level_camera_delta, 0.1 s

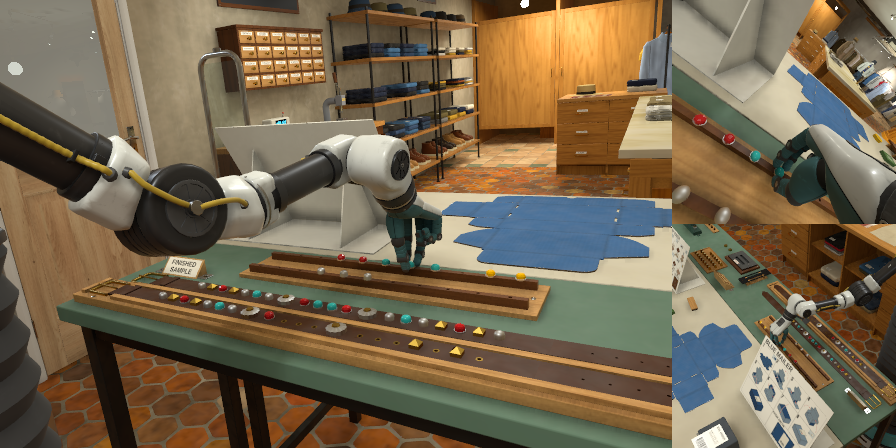R 97 308 833, 2 100 3, 52 -4 85, 10, tips 15 31 124, 24 54 126, 6 58 125, -10 40 66, -22 39 60. Base. Camera 343, -3 27 96, 100 10 0

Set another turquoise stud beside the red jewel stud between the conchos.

R500496499500500500490t500506499i500500500m500495499r500501498l501501498 B500500500
